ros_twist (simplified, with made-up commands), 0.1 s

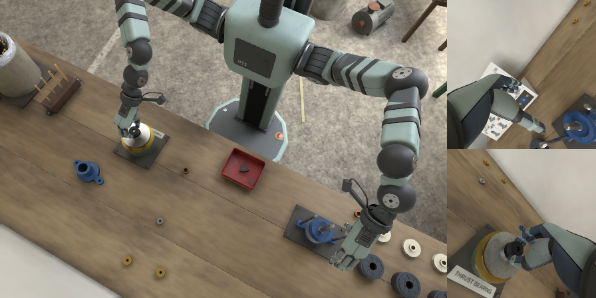R 520 -243 118, 0 1 -100, 100 -9 0, 24, tips 12 20 104, 20 57 106, 6 56 106, -9 36 47. L 566 448 244, -1 1 -100, -100 0 1, 81, tips 13 10 103, 18 -89 104, 3 -89 105, -11 -90 102. Base. Camera 765 198 994, -35 -16 -92, -47 88 3

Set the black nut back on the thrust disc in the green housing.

right_twist: {linear: {x: 0.005, y: 0.013, z: -0.002}, angular: {x: -0.01, y: -0.01, z: -1.19}}
right_gripper: {position: 0.009}
right_thumb: {thumb_x: -0.018, thumb_y: -0.023, thumb_z: 0.010}
right_index: {index_x: 0.002, index_y: 0.009, index_z: 0.009}
right_middle: {middle_x: 0.000, middle_y: 0.009, middle_z: 0.009}
right_ring: {ring_x: 0.000, ring_y: 0.007, ring_z: -0.021}
left_twist: {linear: {x: 0.001, y: 0.005, z: -0.002}, angular: {x: 0.00, y: 0.00, z: 0.00}}
left_gripper: {position: 0.081}
left_thumb: {thumb_x: 0.000, thumb_y: 0.000, thumb_z: 0.000}
left_index: {index_x: 0.000, index_y: 0.000, index_z: 0.000}
left_middle: {middle_x: 0.000, middle_y: 0.000, middle_z: 0.000}
left_ring: {ring_x: 0.000, ring_y: 0.000, ring_z: 0.000}
cmd_vel: {linear: {x: 0.000, y: 0.000}, angular: {z: 0.00}}
